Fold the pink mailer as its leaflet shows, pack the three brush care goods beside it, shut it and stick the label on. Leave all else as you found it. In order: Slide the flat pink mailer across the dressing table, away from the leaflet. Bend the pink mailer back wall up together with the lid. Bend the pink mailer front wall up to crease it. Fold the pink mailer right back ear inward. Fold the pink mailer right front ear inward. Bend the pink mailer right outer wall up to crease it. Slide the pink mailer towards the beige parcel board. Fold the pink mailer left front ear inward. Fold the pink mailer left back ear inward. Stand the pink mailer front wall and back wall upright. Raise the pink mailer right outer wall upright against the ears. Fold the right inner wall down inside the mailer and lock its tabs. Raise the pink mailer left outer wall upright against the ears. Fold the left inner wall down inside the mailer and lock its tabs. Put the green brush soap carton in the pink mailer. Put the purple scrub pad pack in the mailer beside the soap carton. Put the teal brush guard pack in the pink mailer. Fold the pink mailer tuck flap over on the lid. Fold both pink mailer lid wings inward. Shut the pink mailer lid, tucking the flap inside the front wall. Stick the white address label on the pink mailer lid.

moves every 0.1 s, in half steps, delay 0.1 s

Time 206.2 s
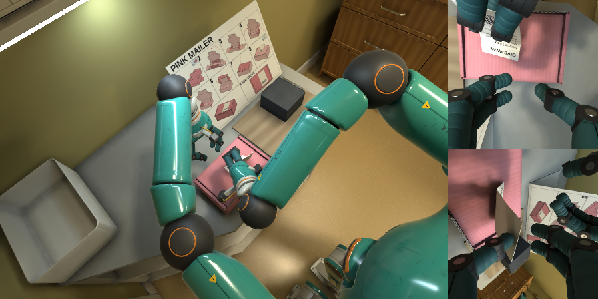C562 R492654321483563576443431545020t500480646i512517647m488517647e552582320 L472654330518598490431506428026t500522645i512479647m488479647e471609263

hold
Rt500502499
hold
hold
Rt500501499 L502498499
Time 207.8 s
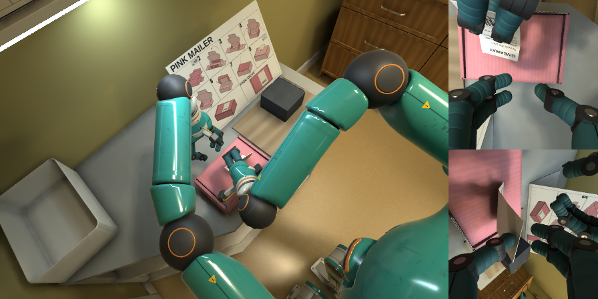C562 R493654321483563576443431545019t500481646i512517647m488517647e552582320 L472654330518598490431506428026t500522645i512479647m488479647e471609263

R500484500 L478496478
R498476501 L470496470
R497474502 L469498468
R493478507502498499500 L467500465
R486482514502494499500 L466502460
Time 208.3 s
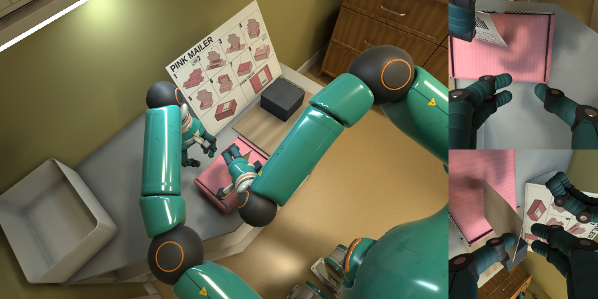C562 R492649322483563576443431544019t500481646i512517647m488517647e554580321 L466653324518598490431506428026t500522645i512479647m488479647e466609257

R473488528500488500500t500500499 L462502453
R462492540500484500500 L463504455
R462496540500486500500t500501499e509504518 L477504472
R467500534500488500500e506504513 L493502490
R473500528500488500500e506504513 L501500497500500500500
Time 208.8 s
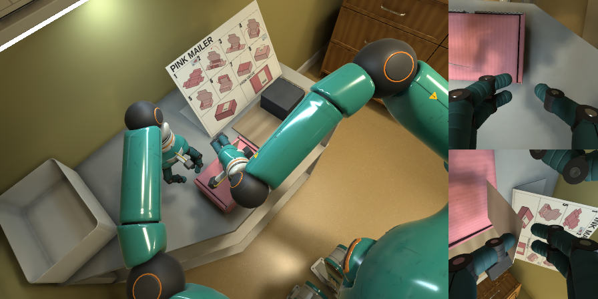C562 R484646329476563574438431538019t500482645i512517647m488517647e556580324 L458654314518598491431506428026t500522645i512479647m488479647e459611247

R477502523498490501500
R479502519498492501500t500500501
R484504516500492500500
R492502510
hold
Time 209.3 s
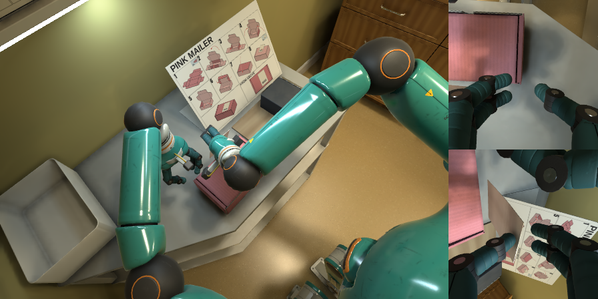C562 R478647335470563571435431533018t500482645i512517647m488517647e557582327 L458654313518598491431506428026t500522645i512479647m488479647e458611247

hold
hold
hold
hold
R509502492502500499500
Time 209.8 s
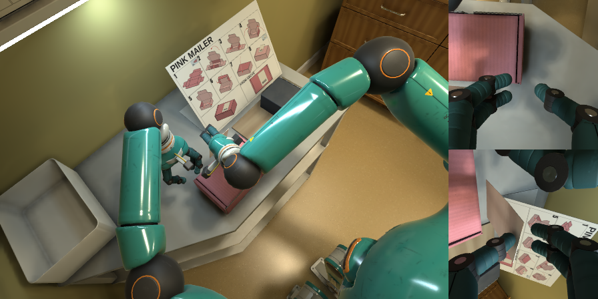C562 R478647336469563571435431532018t500482646i512517647m488517647e557582327 L458654313518598491431506428026t500522645i512479647m488479647e458611247

R516506484503500498500t500499500
R515506483503500498500
R511508488502502496500
R507508493t500500499
R503508498502500499500
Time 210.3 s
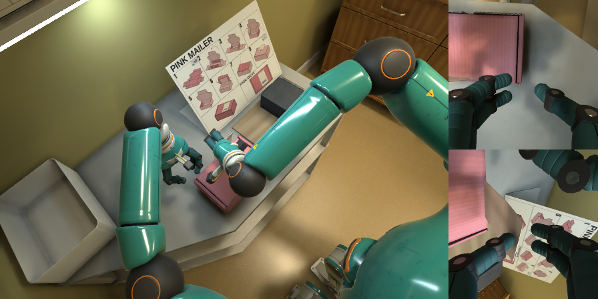C562 R481648333471562573434432531019t500481646i512517647m488517647e556582326 L458654313518598491431506428026t500522645i512479647m488479647e458611247

R500510500
R499510498
R499510498
R502510499
R507508496
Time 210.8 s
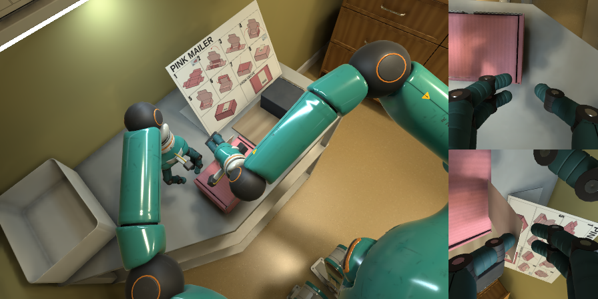C562 R481651332471561573434432531019t500481645i512517647m488517647e555583326 L458654313518598491431506428026t500522645i512479647m488479647e458611247

R511506491t500500501e500492493 L502500503
R516506484e500492493 L512504518498500497500
R522510478 L524508532497500495500
R526518478 L531510539496500493500
R528522474 L534512540496500493500
